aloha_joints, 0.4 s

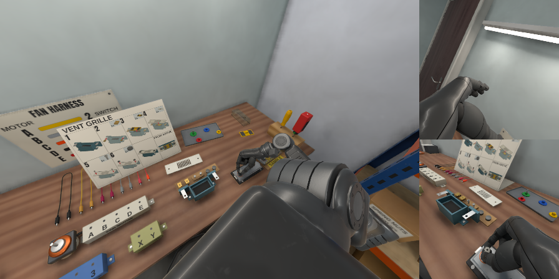R joints -41 32 43 112 91 -76 -28, 200 -395 56, -12 49 -87, 97 23 0, 0, tips 15 37 125, 16 58 126, 7 45 63, -10 43 56, -22 42 50. L joints 65 35 -4 138 19 -110 90, 432 287 591, 89 -36 -28, -44 -84 -33, 96, tips 15 12 123, 21 -106 124, 4 -106 125, -13 -107 122, -28 -104 102. Torso joints 348. Base. Head -42 47. Camera 52 -55 640, 50 -46 -74, -68 -74 1
[1.132, 0.614, -0.074, 2.401, 0.334, -1.920, 1.577, 1.00, 0.015, 0.012, 0.123, 0.021, -0.106, 0.124, 0.004, -0.106, 0.125, -0.013, -0.107, 0.122, -0.028, -0.104, 0.102, -0.712, 0.560, 0.758, 1.953, 1.596, -1.319, -0.485, 0.00, 0.015, 0.037, 0.125, 0.016, 0.058, 0.126, 0.007, 0.045, 0.063, -0.010, 0.043, 0.056, -0.022, 0.042, 0.050, 0.348, 0.000, 0.000, 0.000, -0.741, 0.820]

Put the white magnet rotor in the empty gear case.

[1.132, 0.614, -0.074, 2.401, 0.333, -1.920, 1.577, 1.00, 0.015, 0.012, 0.123, 0.021, -0.106, 0.124, 0.004, -0.106, 0.125, -0.013, -0.107, 0.122, -0.028, -0.104, 0.102, -0.704, 0.550, 0.738, 1.932, 1.585, -1.307, -0.509, 0.00, 0.016, 0.048, 0.121, 0.018, 0.047, 0.122, 0.007, 0.045, 0.062, -0.010, 0.043, 0.056, -0.022, 0.042, 0.050, 0.348, 0.000, 0.000, 0.000, -0.740, 0.819]
